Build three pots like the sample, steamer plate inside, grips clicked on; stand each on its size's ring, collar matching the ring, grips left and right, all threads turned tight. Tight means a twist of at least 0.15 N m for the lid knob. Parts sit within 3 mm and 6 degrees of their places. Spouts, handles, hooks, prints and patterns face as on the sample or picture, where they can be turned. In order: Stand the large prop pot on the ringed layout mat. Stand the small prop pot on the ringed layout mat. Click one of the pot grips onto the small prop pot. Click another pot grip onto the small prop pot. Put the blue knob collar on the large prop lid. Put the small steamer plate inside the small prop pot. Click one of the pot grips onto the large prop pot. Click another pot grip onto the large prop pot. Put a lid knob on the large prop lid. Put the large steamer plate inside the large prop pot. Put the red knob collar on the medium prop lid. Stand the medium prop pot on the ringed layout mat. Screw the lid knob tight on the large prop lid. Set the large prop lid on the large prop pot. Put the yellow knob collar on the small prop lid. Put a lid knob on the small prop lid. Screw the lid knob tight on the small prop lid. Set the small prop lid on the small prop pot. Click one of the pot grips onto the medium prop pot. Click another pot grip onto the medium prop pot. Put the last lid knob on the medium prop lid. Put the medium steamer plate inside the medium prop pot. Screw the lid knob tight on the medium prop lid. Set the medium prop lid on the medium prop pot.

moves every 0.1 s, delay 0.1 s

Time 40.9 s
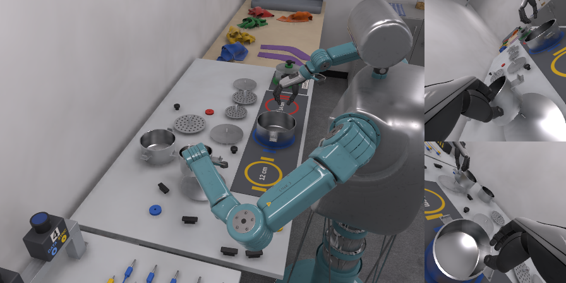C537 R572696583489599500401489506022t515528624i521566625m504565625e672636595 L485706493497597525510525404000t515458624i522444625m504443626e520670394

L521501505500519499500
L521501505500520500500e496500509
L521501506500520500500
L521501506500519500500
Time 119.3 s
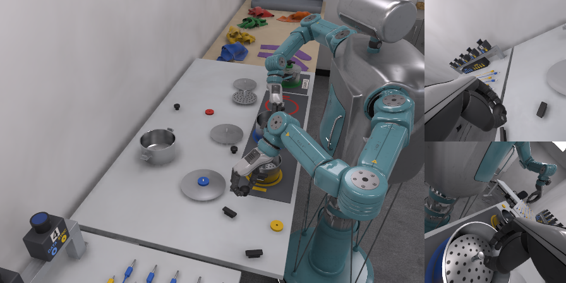C537 R563708573498600495489495401026t515526624i522567625m504567625e608641651 L521688446500600500588500547022t515472624i521436626m504435626e579641393

hold
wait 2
Rt500499501i499502501
Rt500491502i499511502m500493496
Rt500478502i497525501m501482478
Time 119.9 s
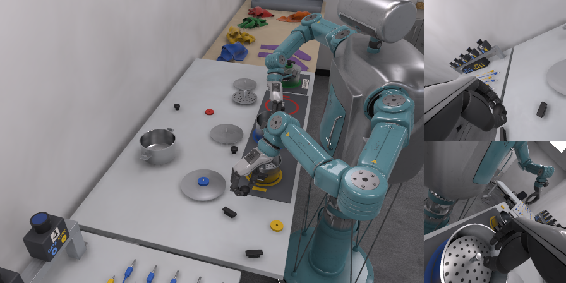C537 R563706573499600494489494401027t515525625i521569626m504566625e609640651 L521688446500600500588500547022t515472624i521436626m504435626e579641393

Rt500468499i495532498m502480463
Rt500471497i495525496m502489461
Rm501495474
Rm500499489
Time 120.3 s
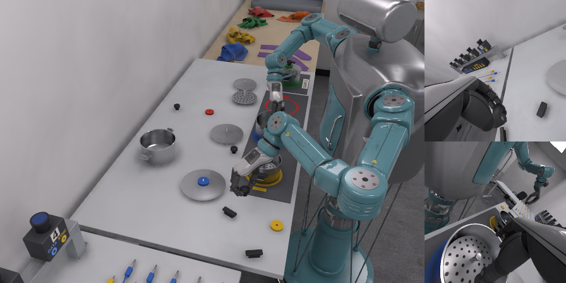C537 R563706573499600494489494401067t515492624i516602625m506545582e609640651 L521688446500600500588500547022t515472624i521436626m504435626e579641393

Ri500504499m500499495
hold
R499497501500501500500t501505501i500495500
R497493502500503500500t500511502i499488501
